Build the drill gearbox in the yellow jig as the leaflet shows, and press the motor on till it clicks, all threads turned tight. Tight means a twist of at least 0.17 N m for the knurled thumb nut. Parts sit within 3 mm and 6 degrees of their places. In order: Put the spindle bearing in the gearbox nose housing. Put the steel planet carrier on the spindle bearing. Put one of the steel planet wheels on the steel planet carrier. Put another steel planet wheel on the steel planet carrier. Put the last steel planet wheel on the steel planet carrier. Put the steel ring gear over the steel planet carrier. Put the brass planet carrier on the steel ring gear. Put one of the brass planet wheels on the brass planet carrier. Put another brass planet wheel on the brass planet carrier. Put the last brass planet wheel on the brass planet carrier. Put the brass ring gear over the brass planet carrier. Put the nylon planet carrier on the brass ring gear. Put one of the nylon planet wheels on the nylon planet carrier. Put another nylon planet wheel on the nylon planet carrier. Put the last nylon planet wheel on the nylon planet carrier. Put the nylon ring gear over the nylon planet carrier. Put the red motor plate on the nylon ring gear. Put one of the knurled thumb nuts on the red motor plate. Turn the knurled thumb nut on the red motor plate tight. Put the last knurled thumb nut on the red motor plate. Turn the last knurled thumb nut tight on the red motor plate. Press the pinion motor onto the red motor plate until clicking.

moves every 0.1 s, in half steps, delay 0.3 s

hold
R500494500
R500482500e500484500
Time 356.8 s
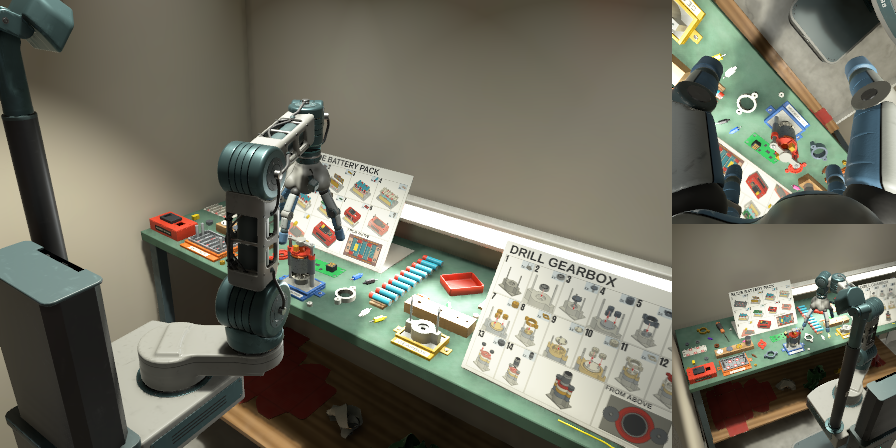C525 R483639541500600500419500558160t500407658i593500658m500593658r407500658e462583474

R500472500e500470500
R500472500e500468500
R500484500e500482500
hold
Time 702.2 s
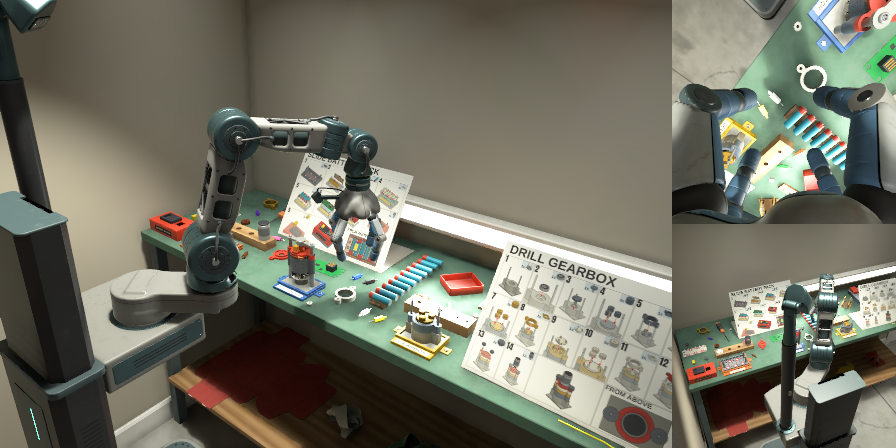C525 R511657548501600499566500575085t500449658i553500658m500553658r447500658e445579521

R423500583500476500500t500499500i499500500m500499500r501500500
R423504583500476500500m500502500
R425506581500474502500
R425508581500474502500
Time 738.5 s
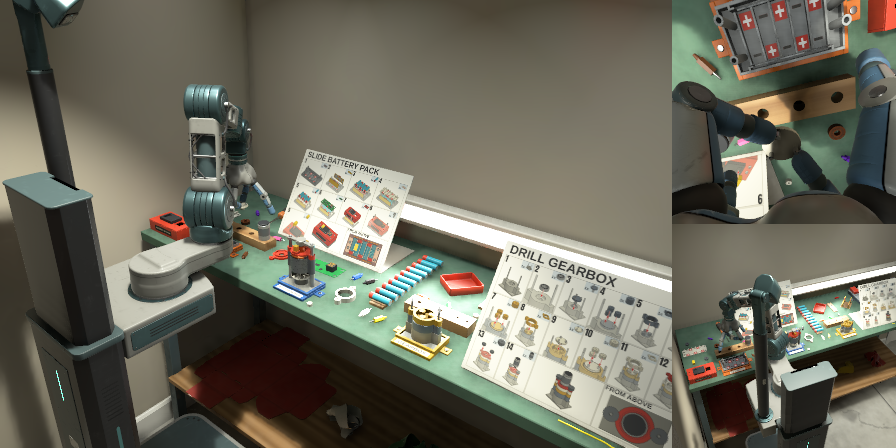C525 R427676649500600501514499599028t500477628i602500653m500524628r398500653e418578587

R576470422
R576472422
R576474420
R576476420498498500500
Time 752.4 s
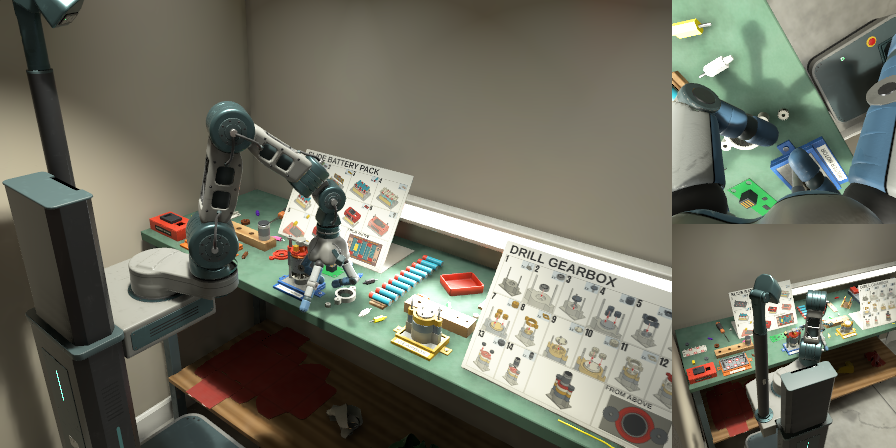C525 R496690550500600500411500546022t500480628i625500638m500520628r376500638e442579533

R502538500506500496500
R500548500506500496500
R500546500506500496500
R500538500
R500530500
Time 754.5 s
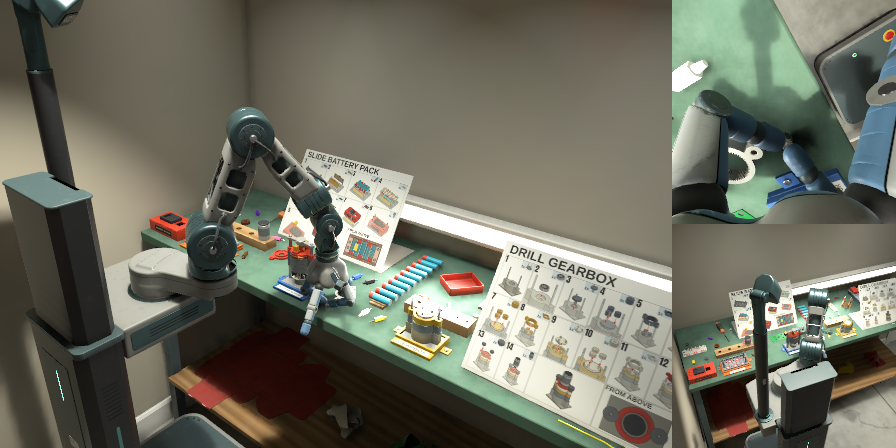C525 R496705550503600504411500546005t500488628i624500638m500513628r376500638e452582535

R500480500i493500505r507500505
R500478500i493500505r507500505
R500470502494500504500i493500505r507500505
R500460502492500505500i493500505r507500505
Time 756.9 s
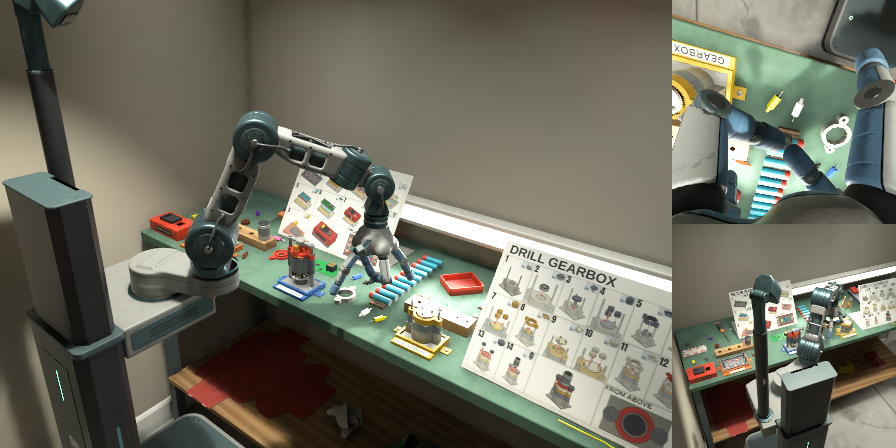C525 R525675533500600500470500595005t500488627i602500654m500512627r397500654e456583531

R560488453500564498500
R552494454498562500500
R544500455498560500500
R535504461500554498500
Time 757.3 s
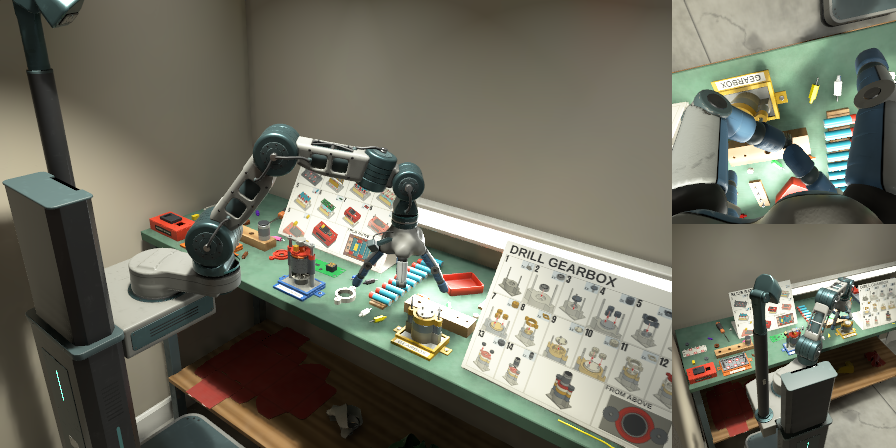C525 R540670523500600501517500599005t500488627i602500654m500512627r397500654e468590529

R527504466500546498500
R516504475500534498500
R511504485498524498500
R507516489498516500500
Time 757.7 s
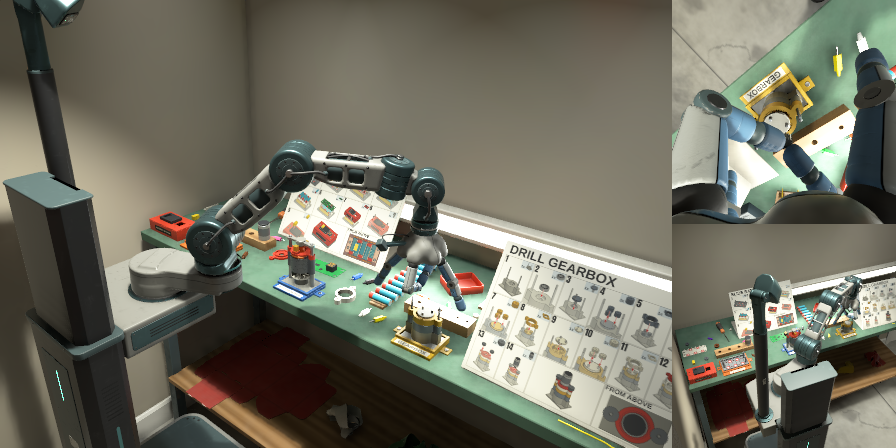C525 R548670514500600500555500583005t500488627i602500654m500512627r397500654e477598526

R502540494500508500500
R502550500
R500536502
R498518502
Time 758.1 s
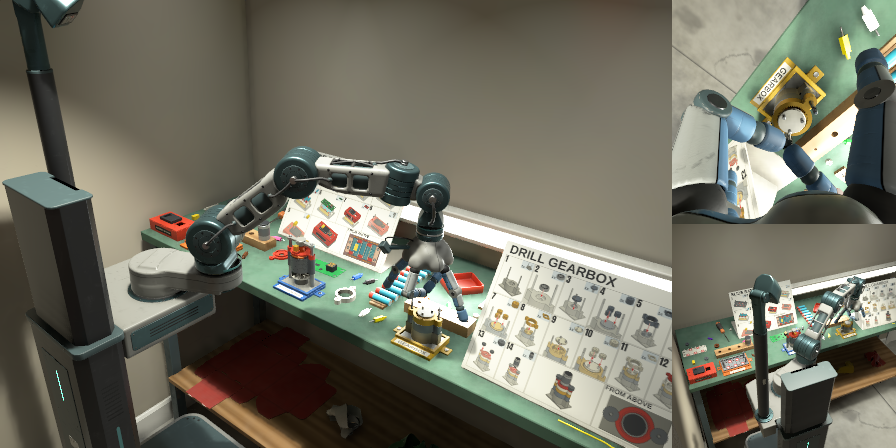C525 R550673510500600500569500573005t500488627i602500654m500512627r397500654e480601525

hold
hold
R500500500
hold
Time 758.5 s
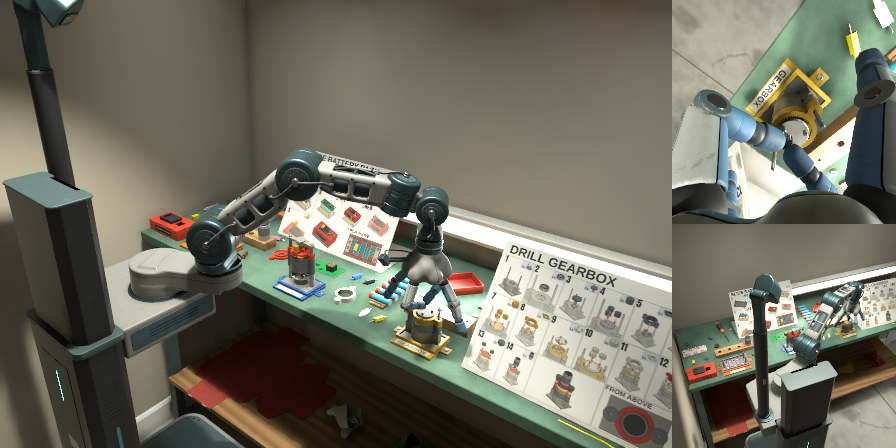C525 R551680510500600500569500573005t500488627i602500654m500512627r397500654e481602524

hold
R502504498
R502508498
R502510500
R500510500
R500510500
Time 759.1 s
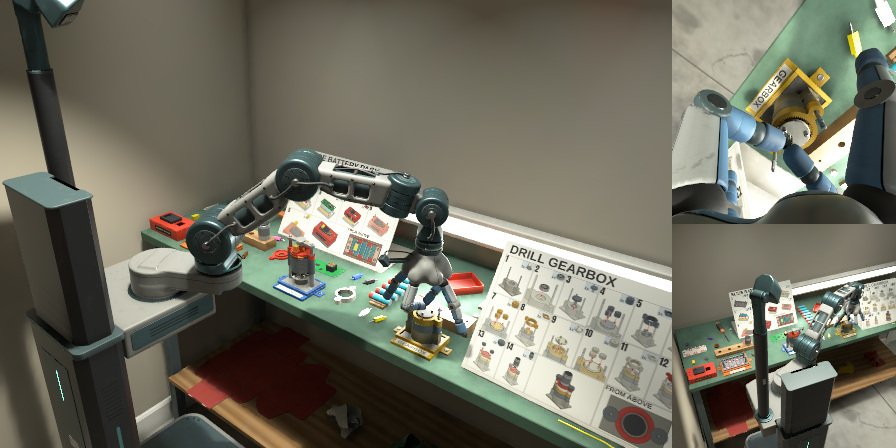C525 R551680510500600500569500573005t500488627i602500654m500512627r397500654e481602524

R500512500
R500510500
R500508500
R500506500
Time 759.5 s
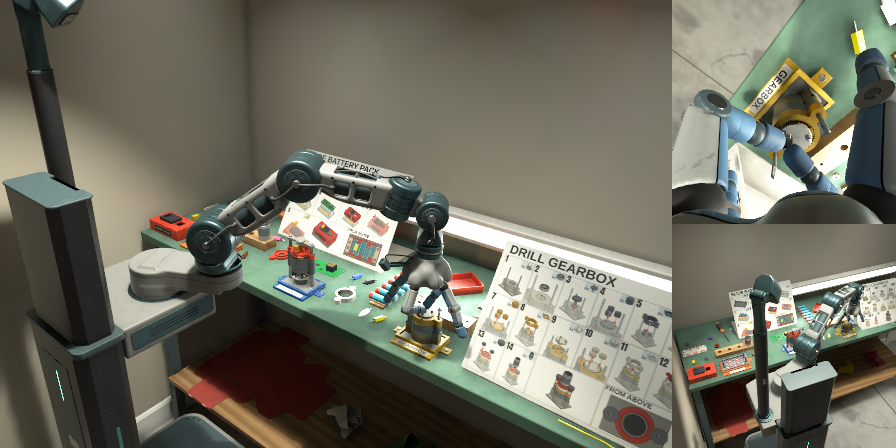C525 R551682510500600500569500573005t500488627i602500654m500512627r397500654e481603524

hold
hold
hold
Rt500501499m500498499
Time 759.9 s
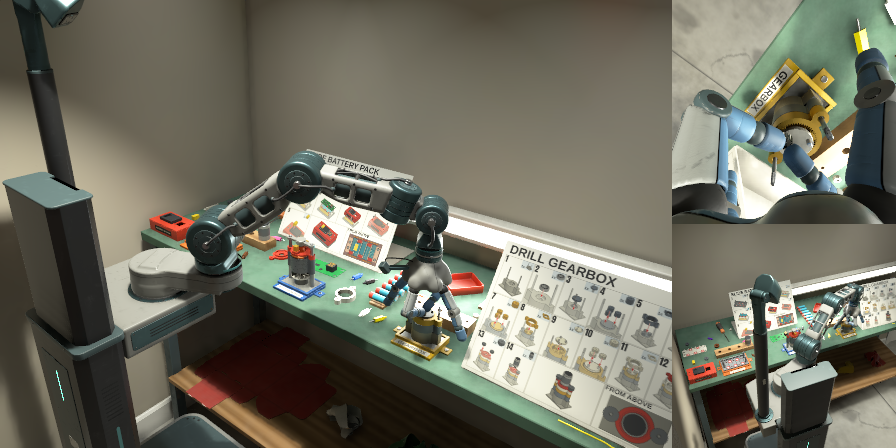C525 R551684510500600500569500573005t500488627i602500654m500512627r397500654e482603524

Rt500499500m500500499
Rt500498500m500502500
Rt500495500m500505500
Rt500492500i508500495m500508500r492500495
Ri514500491r486500491
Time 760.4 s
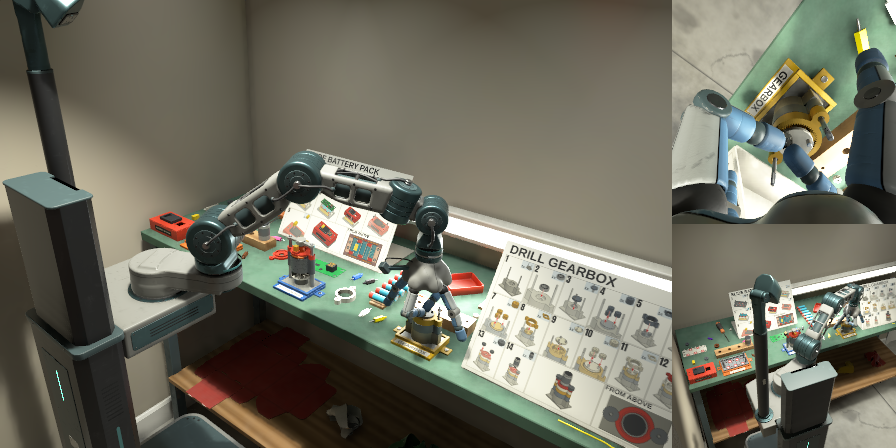C525 R551684510500600500569500573006t500488627i602500654m500512627r397500654e482603524

Ri514500490m500504500r486500490
Ri514500490r488500491
R500498500i510500492r492500494
R500494500r494500495
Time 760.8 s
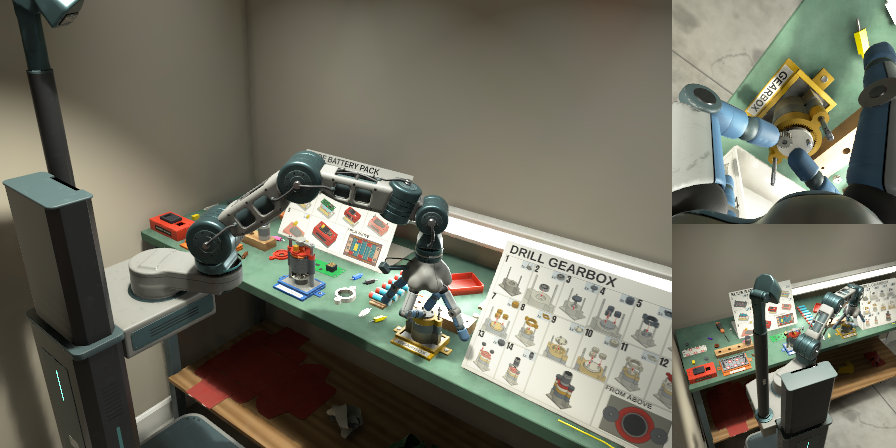C525 R551684510500600500569500573021t500480627i611500648m500520627r388500648e482603524

R500484500i503500497r496500496
R500476500
R500462502
R498444502r499500499
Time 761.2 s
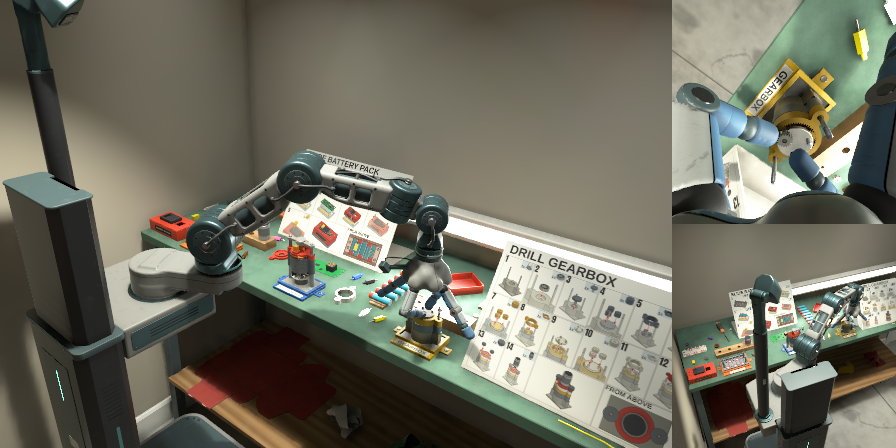C525 R551683510500600500569500573022t500479627i623500639m500520627r378500640e482603524

R498448500
R498472498
hold
R502500500
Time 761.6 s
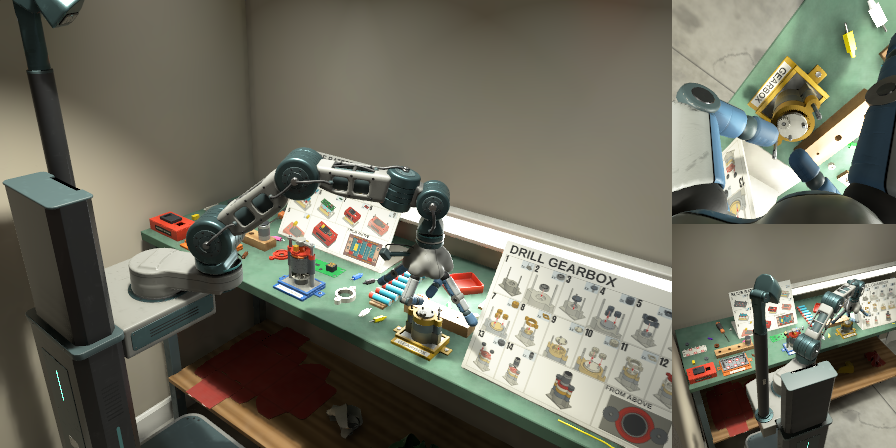C525 R551674510501600500568500573022t500479627i624500638m500520627r376500639e480602525

hold
hold
R489498515t500499500m500501500
R477494532500502500500
R464488551
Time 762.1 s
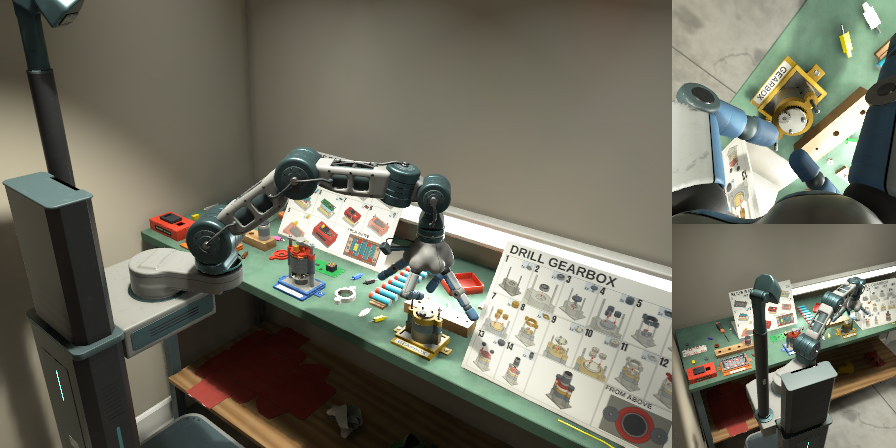C525 R551672510500600500569500573022t500479627i624500638m500520627r376500638e480602525

R455486565500502500500e456454529
R446482576500504500500e447452534
R437478583500504502500e443454538
R435478591500504502500
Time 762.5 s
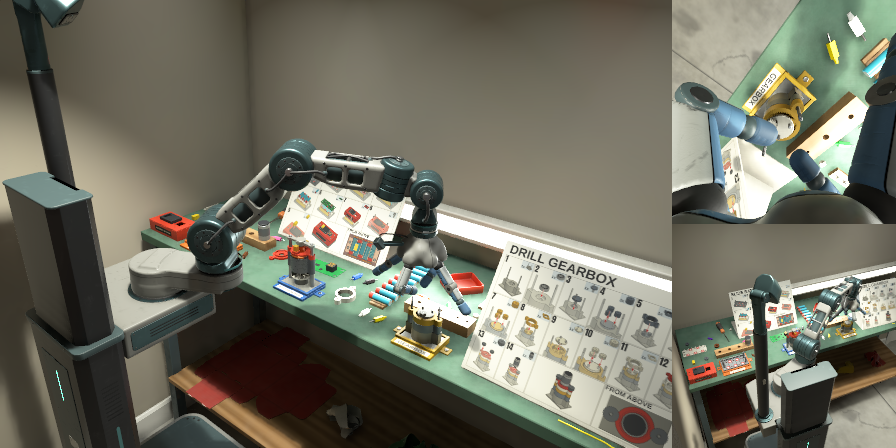C525 R548671514501600500569500572024t500479627i624500638m500521627r376500638e476596528

R435478589500504502500
R433480587500504504500
R431480587500504504500
R431480589500504504500
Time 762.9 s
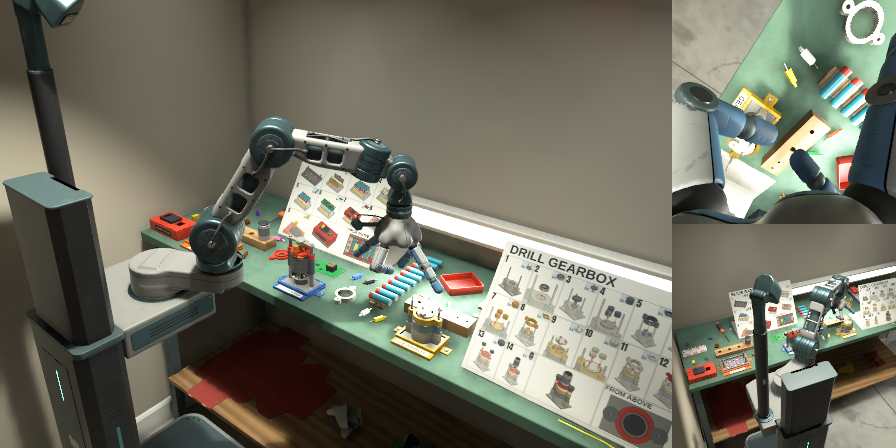C525 R535667533501600499571500570024t500478627i624500638m500521627r376500638e463586536

R431480587500506504500
R431484587500506506500
R431486585500508506500
R429486585498510506500
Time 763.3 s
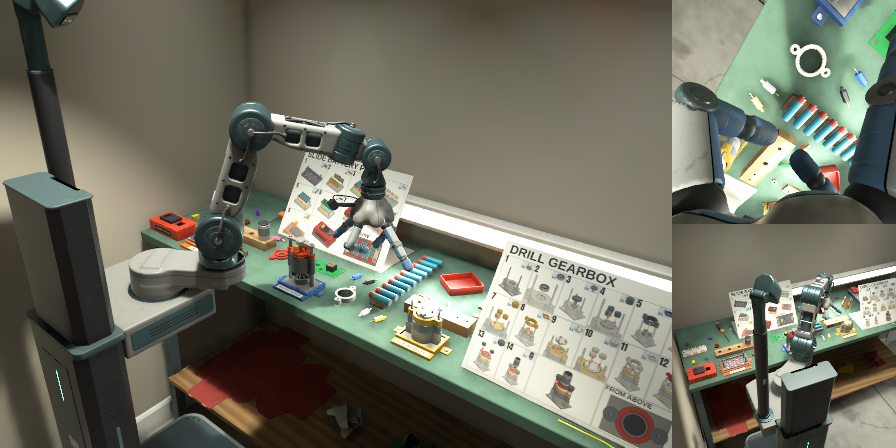C525 R520663551500600499574501568024t500478627i624500638m500521627r376500638e451580544

R429486585498510506500
R429490587498510506500
R429492587500512504500
R429496587498516504500
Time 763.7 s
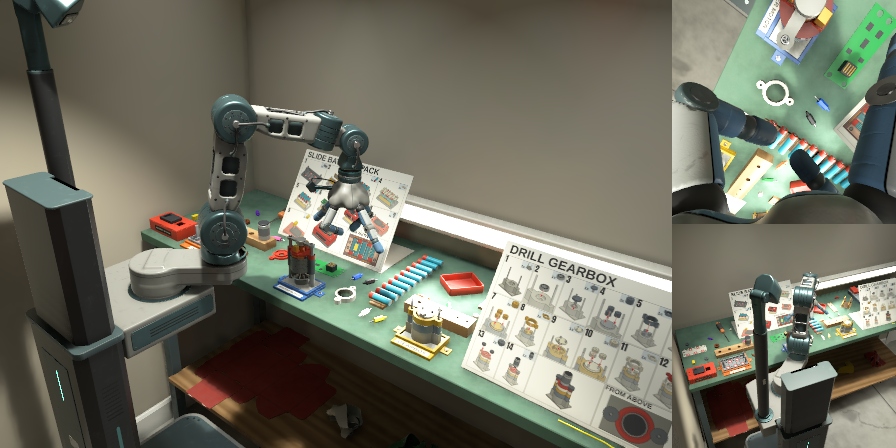C525 R505660569497600498578504563024t500478627i624500638m500521627r376500638e440578550

R429498585498518506500
R431500587498520506500
R429502587498522504500
R429506587498524504500
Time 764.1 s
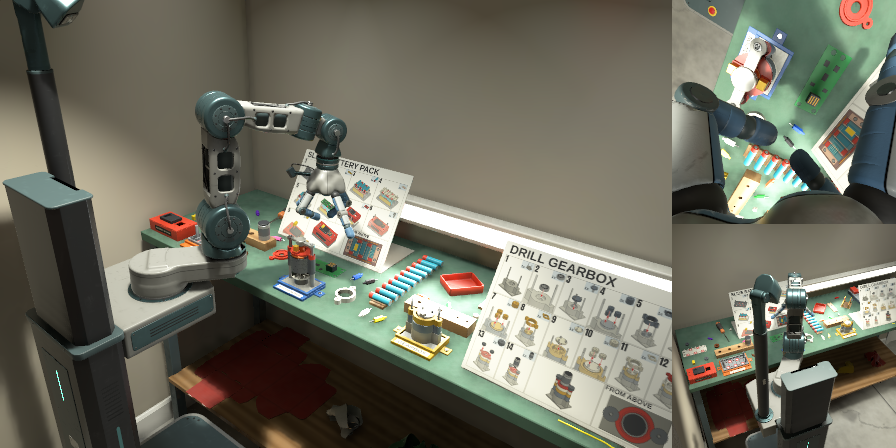C525 R490658587494600496583507555024t500478627i624500638m500521627r376500638e432577556

R431510587496526504500
R435514587496530504500
R435516589496532504500
R437520589496536502500
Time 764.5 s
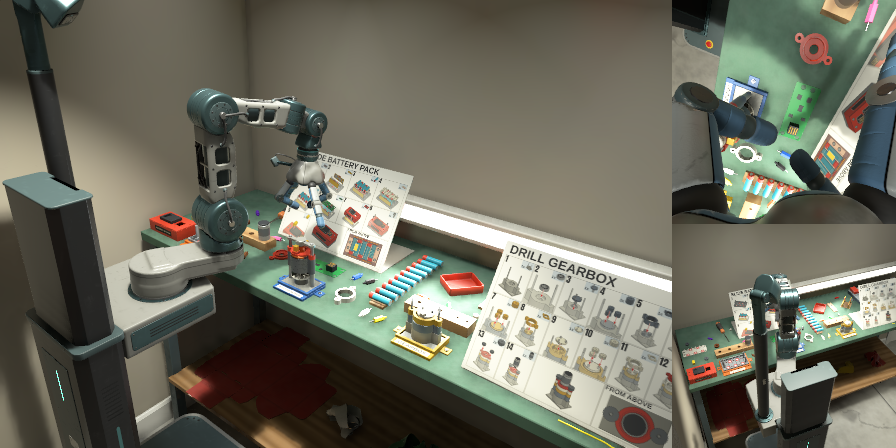C525 R475659605491599495590511541024t500478627i624500638m500521627r376500638e427577564

R439524590494540502500e495502558
R443528590494546502500
R445534590494548500500
R451540592492554497500
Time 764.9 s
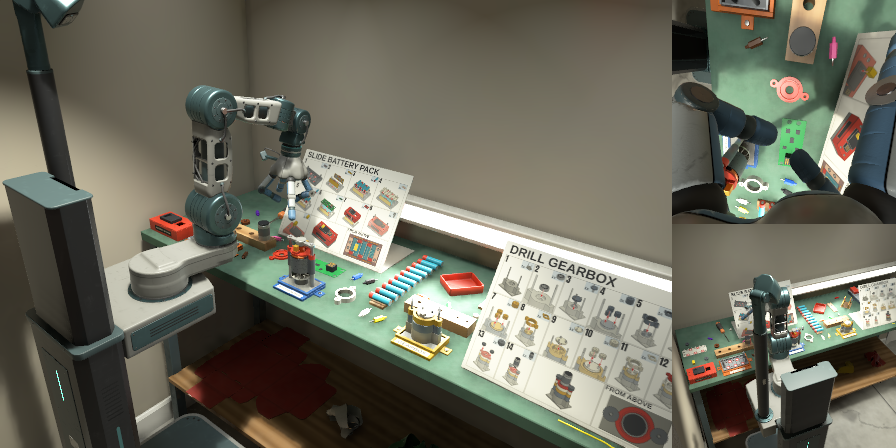C525 R461662624488599493597514519024t500478627i624500638m500521627r376500638e424577576

R453544591492558497500
R461550591492564497500
R469554590492568495500
R477558586490570495500
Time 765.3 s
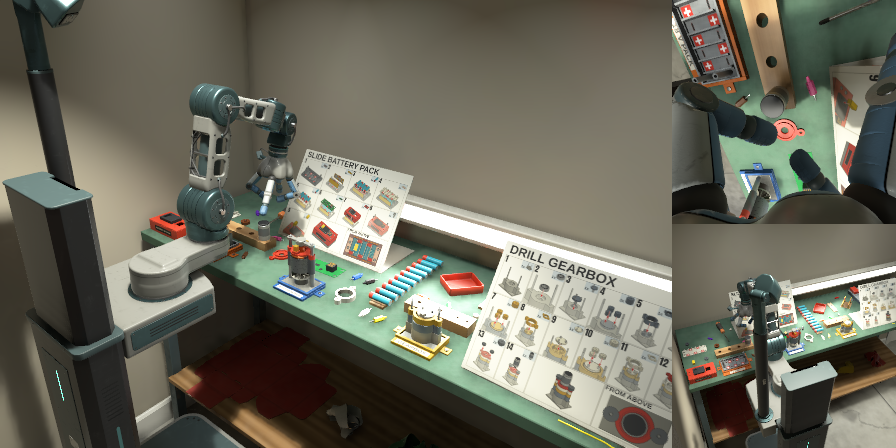C525 R449669643485599492598513483024t500478627i624500638m500521627r376500638e423579591

R486558579490570493500
R495554566492564493500
R500548554494556496500
R503536538494544496500
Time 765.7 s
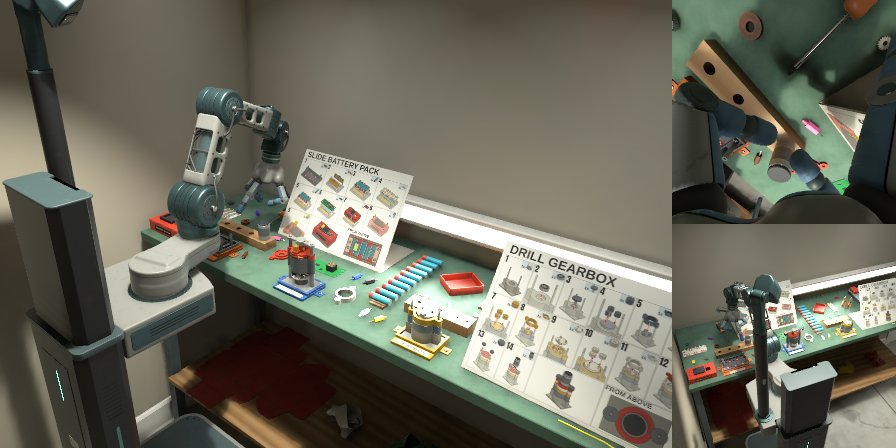C525 R442680662484598492579508439024t500478627i624500638m500521627r376500638e423585609

R506526529496530498500
R503514514500516498500
hold
hold
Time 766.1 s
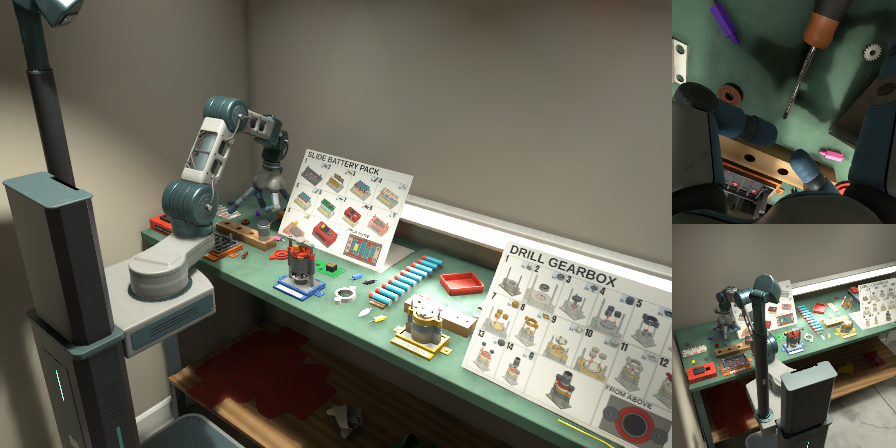C525 R441690673484598492548500412024t500478627i624500638m500521627r376500638e424593621

R500498500500500500500
hold
hold
R502504498500496500500
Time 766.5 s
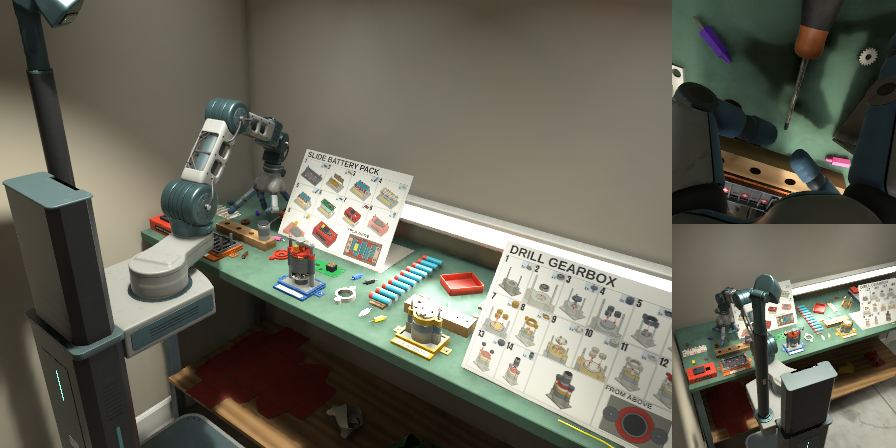C525 R441692675484599493542500409024t500478627i624500638m500521627r376500638e424594622

R504510496500494500500
R504516498
R502520500
R500518500
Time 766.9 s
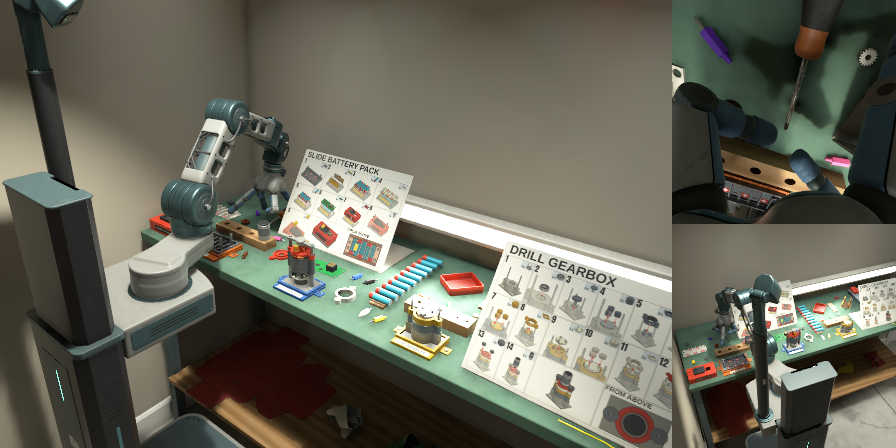C525 R441692675484599493543500410024t500478627i624500638m500521627r376500638e424594623

R500514500
R500512500
R498510500
R494506496
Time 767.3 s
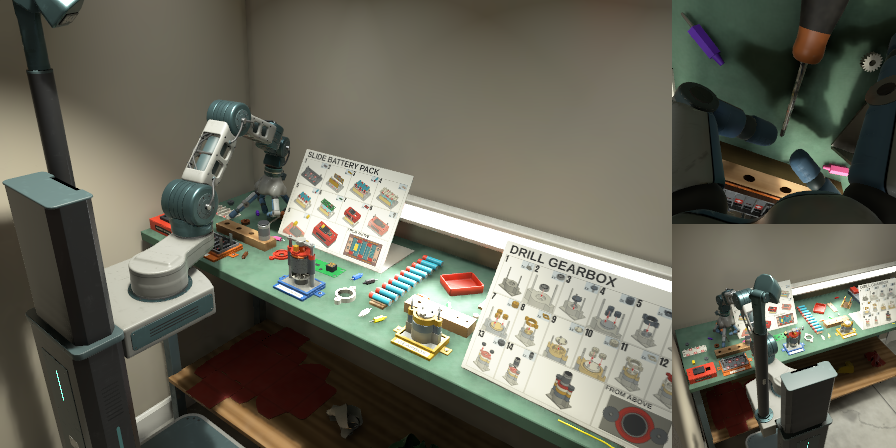C525 R442696675485598492544500410024t500478627i624500638m500521627r376500638e425596624

R490500493
R485498489
R481500484
R479500482
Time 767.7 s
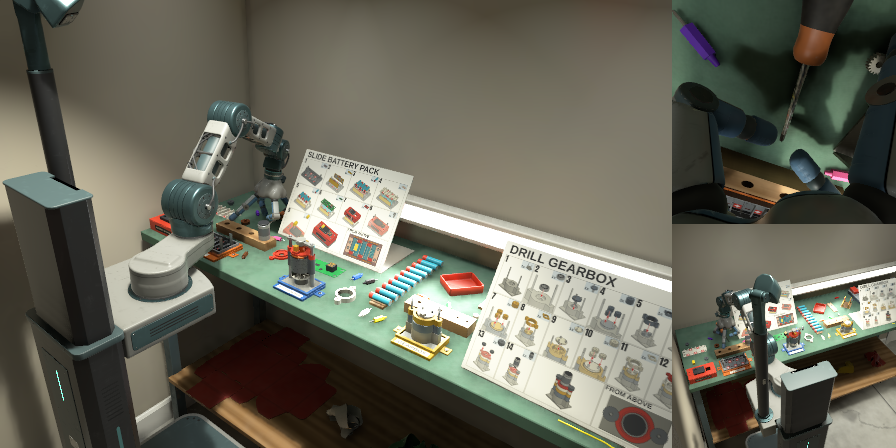C525 R441698675485598492544500410024t500478627i624500638m500521627r376500638e425596624

R477500482
R477500484
R477500484
R477498482
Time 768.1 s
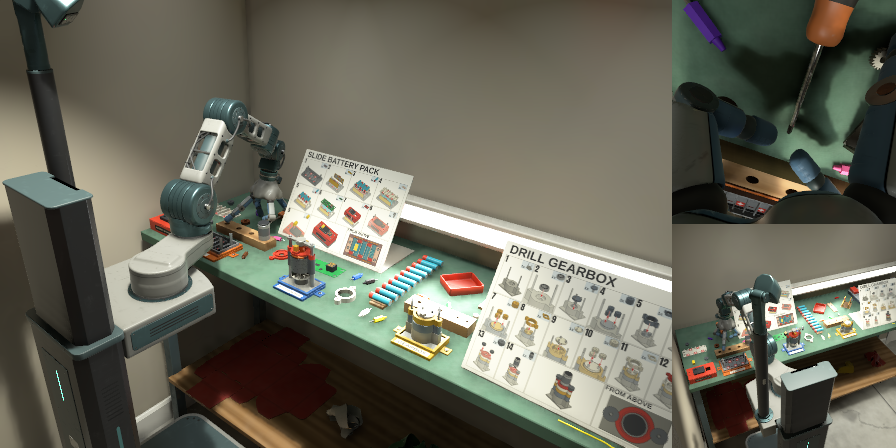C525 R438698672485599492544500410024t500478627i624500638m500521627r376500638e423594622

R477500482
R479500482
R479500484
hold
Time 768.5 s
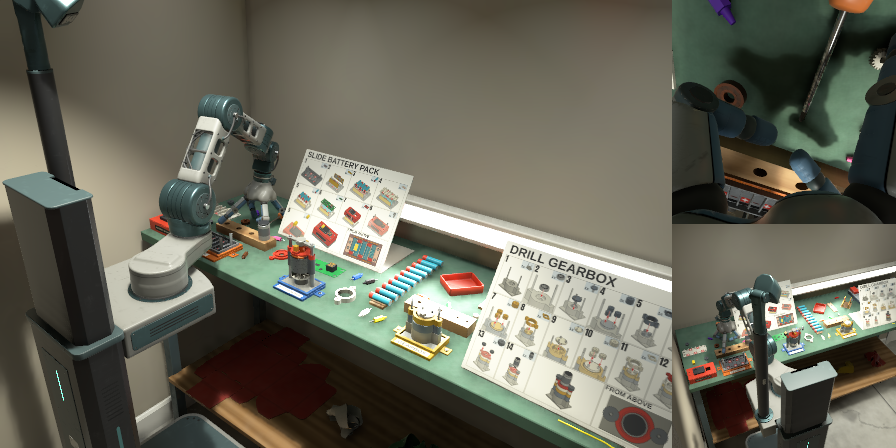C525 R433698668485599492544500410024t500478627i624500638m500521627r376500638e420591620

hold
R504494502
R506488504
R506486504
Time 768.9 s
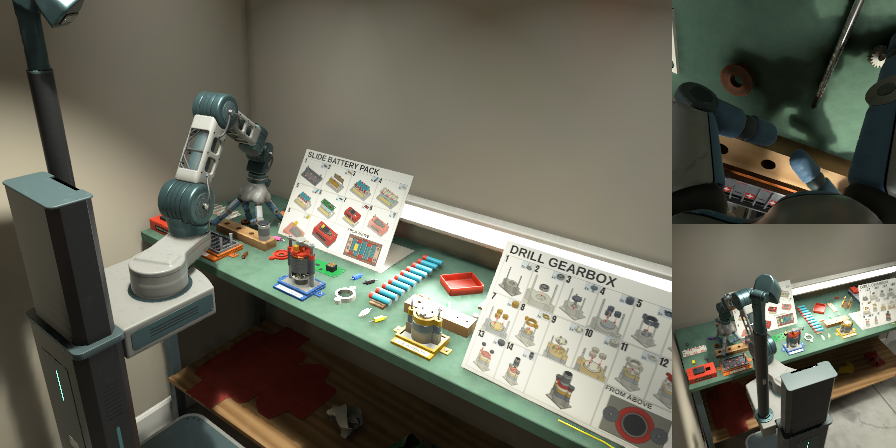C525 R429698665485599493544500410024t500478627i624500638m500521627r376500638e417589618

R504486502
R504476502
R504468502
R502478500
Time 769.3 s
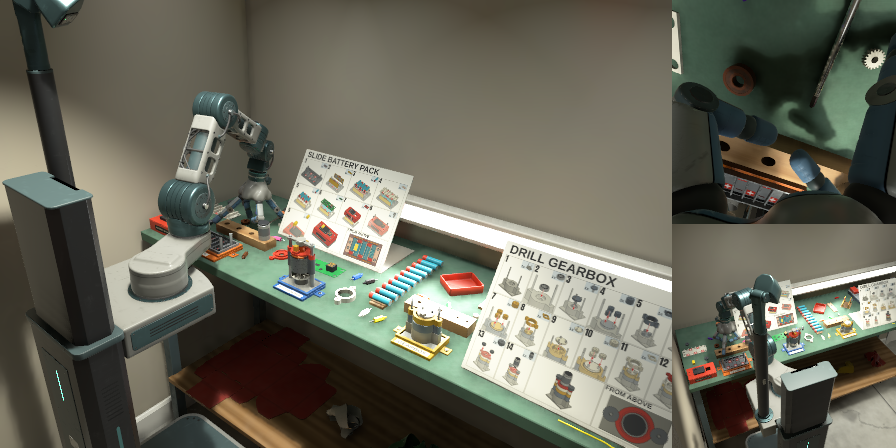C525 R430696666485599492544500410024t500478627i624500638m500521627r376500638e417589618

R502492500
hold
hold
hold
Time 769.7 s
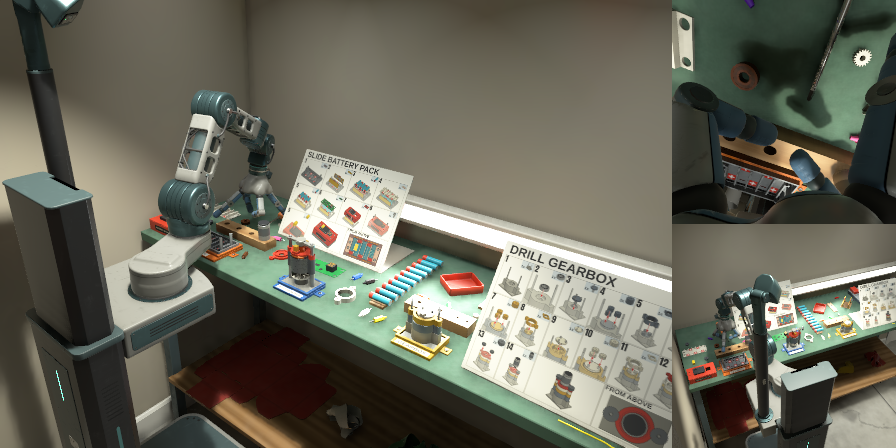C525 R430691666485599493544500410024t500478627i624500638m500521627r376500638e417588616

R500494498500496500500
R498488496500492502500
R500490494498490504500
R500494494495490508500
R500502496495490508500
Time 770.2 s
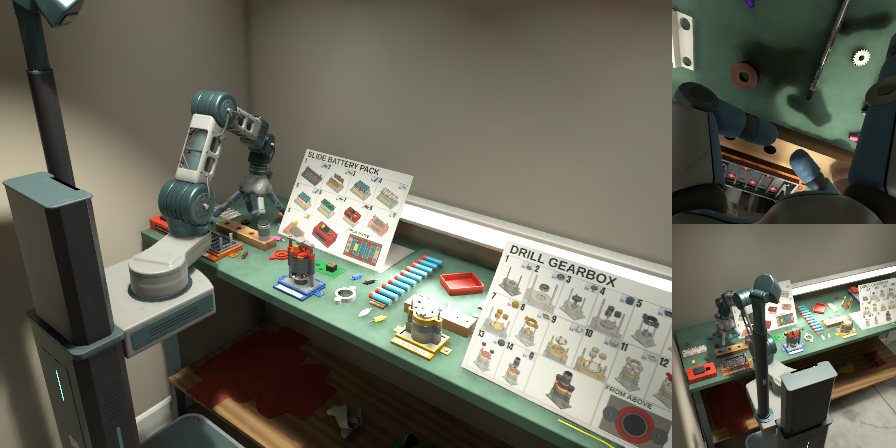C525 R431690666485599492545500411024t500478627i624500638m500521627r376500638e417587616

R502506496498492504500
hold
hold
hold
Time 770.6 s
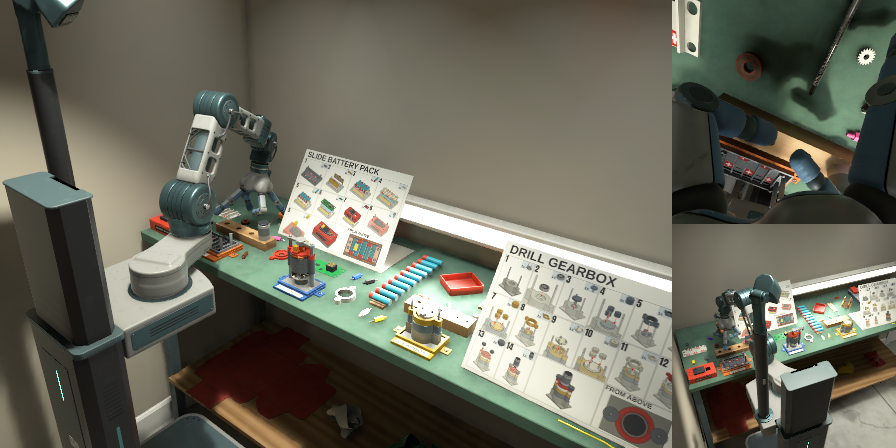C525 R431689665481598489551500414024t500478627i624500638m500521627r376500638e418588616

R500506500
R500514500
R498520500
R498520500
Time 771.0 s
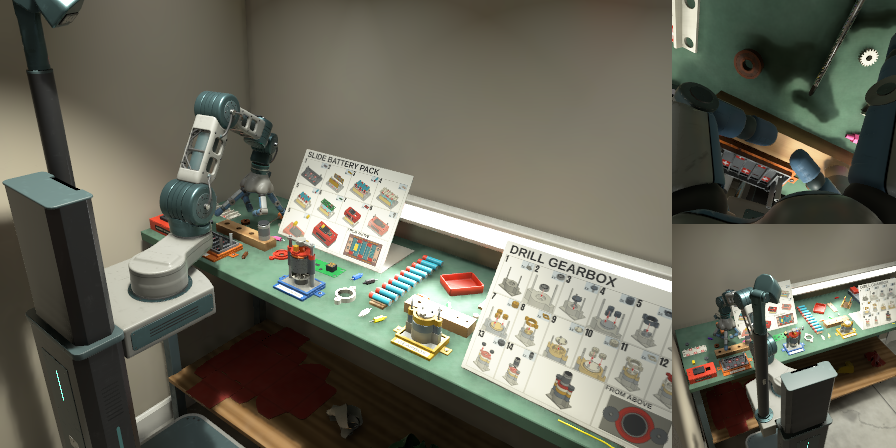C525 R431690665481597488553500415024t500478627i624500638m500521627r376500638e419588617

R500518500
R502514500
R502512500
R500510500
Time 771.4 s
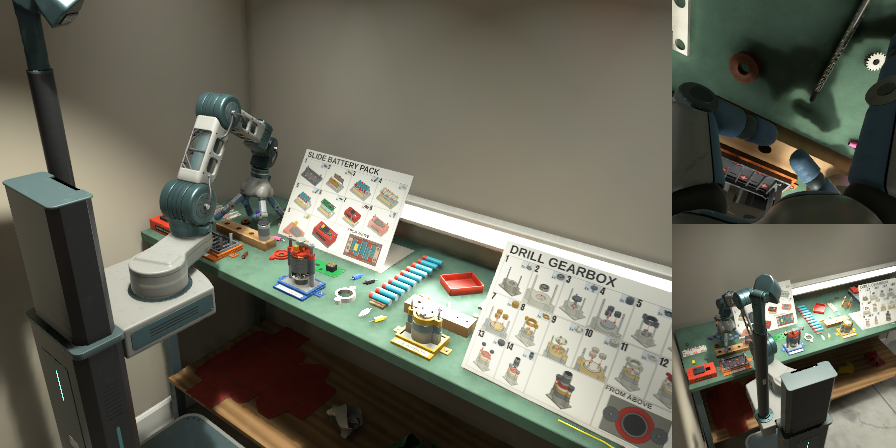C525 R430694665481597488553500415024t500478627i624500638m500521627r376500638e419589618

R496506496
R491502491
R487498485
R483498481
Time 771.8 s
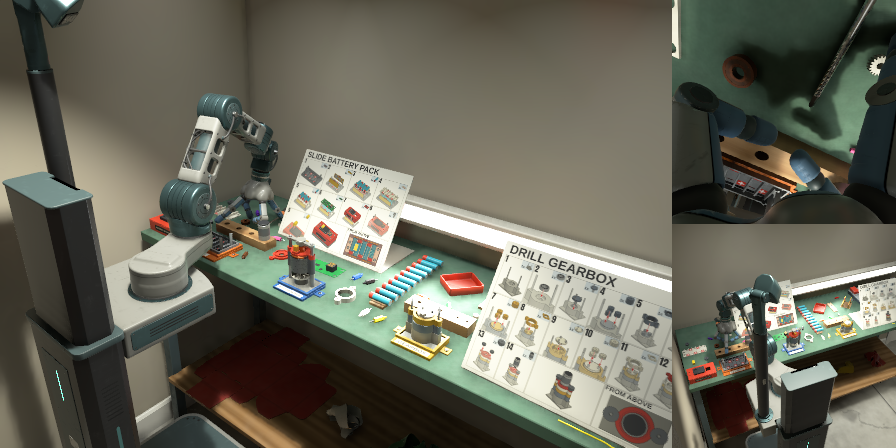C525 R431696665481597488553500415024t500478627i624500638m500521627r376500638e420590619

R482500479
R482500479
R481500480
R481500480
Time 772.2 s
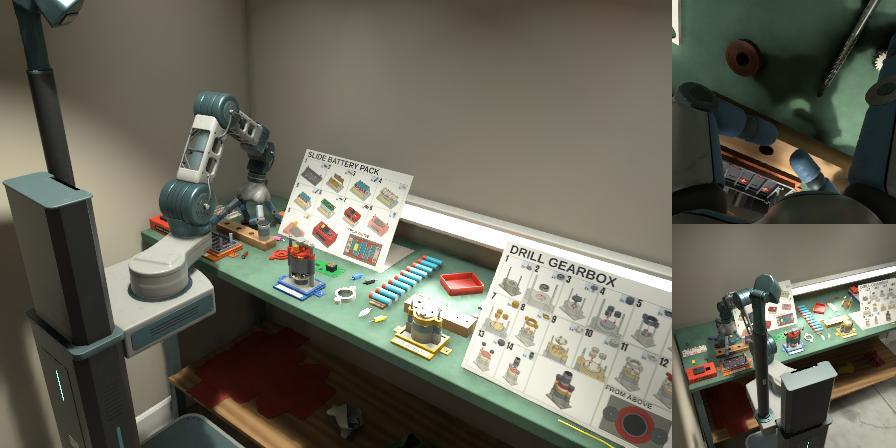C525 R428696662481598488553500415024t500478627i624500638m500521627r376500638e418589617

R482500479
R482500479
R482500479
R483498481
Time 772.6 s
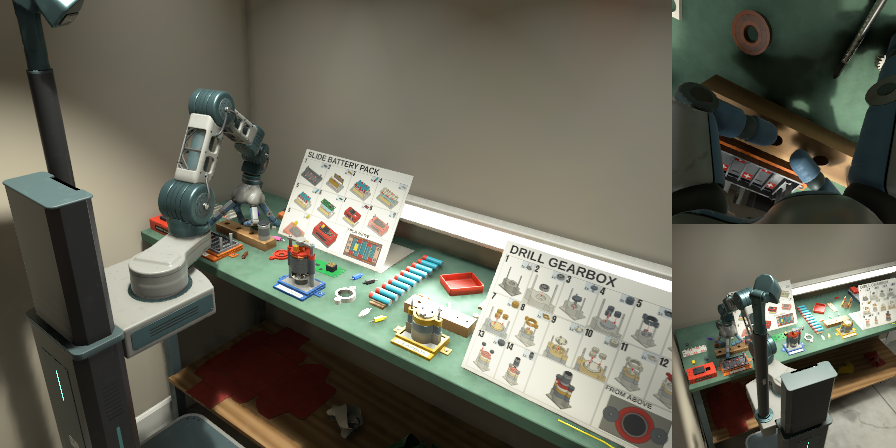C525 R424696657481597488553500415024t500478627i624500638m500521627r376500638e416587615

R491498489
hold
R504496504
R506488506
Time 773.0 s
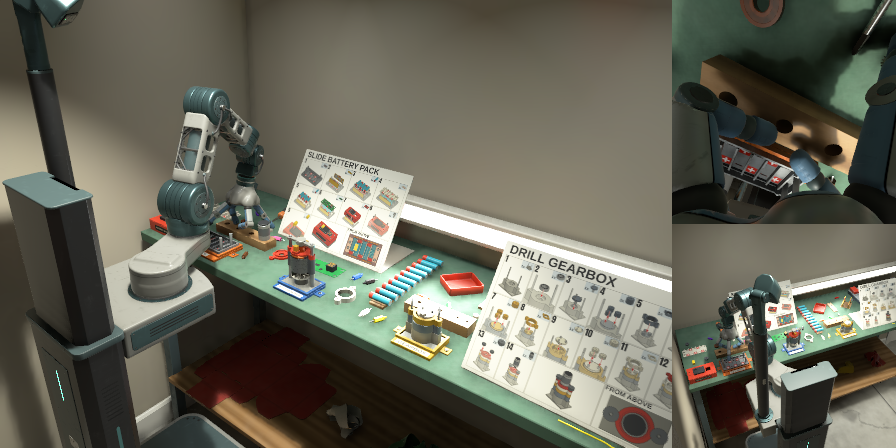C525 R420696653481598488553500415024t500478627i624500638m500521627r376500638e413584612

R504486504
R502484502
R502478502
R504470502
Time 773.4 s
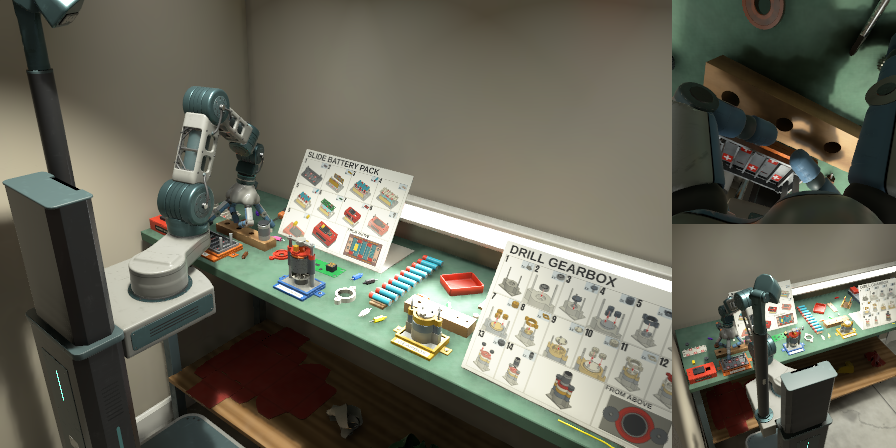C525 R421695654481598488553500415024t500478627i624500638m500521627r376500638e413584611

R502478502
hold
R500500500
hold
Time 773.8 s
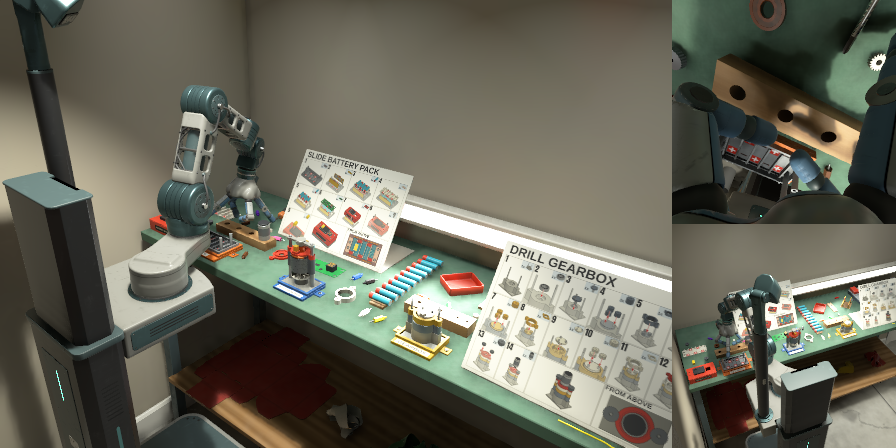C525 R421690654481598488553500415024t500478627i624500638m500521627r376500638e412583609

hold
R506496500502486502500t500501500m500499500
R512490499506470504500
R518484497510454505500
R522478498512442505500
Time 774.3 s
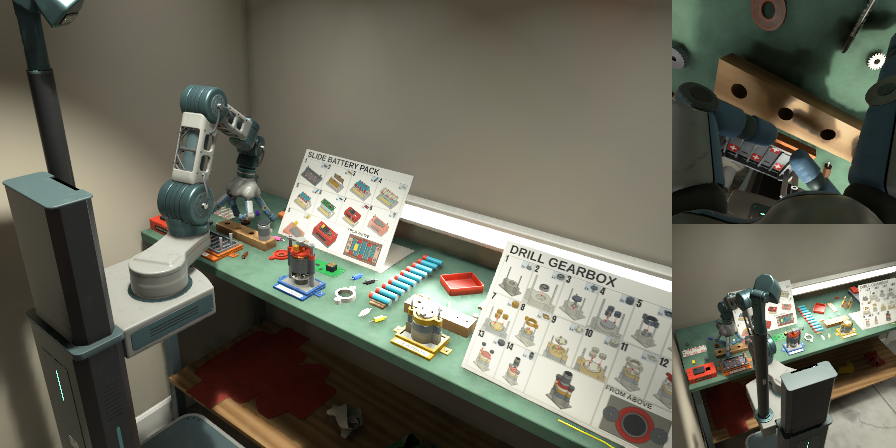C525 R421689654481597488554500416024t500478627i624500638m500521627r376500638e412583609

R526474498516428503500
R528472496518420499500
R526470496520416496500
R524472498519414493500e507490460
